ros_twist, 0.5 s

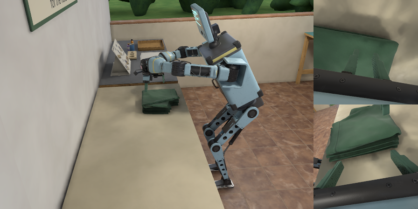R 535 -195 894, -1 88 -47, 100 1 0, 110. L 622 -13 911, 7 0 -100, -7 -100 0, 31. Base. Camera 619 1917 1764, -3 -89 -46, -100 5 -3

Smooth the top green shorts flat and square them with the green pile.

right_twist: {linear: {x: 0.000, y: 0.000, z: 0.000}, angular: {x: 0.00, y: 0.00, z: 0.00}}
right_gripper: {position: 0.110}
left_twist: {linear: {x: 0.004, y: -0.035, z: -0.023}, angular: {x: 0.01, y: -0.01, z: -0.35}}
left_gripper: {position: 0.031}
cmd_vel: {linear: {x: 0.000, y: 0.000}, angular: {z: 0.000}}
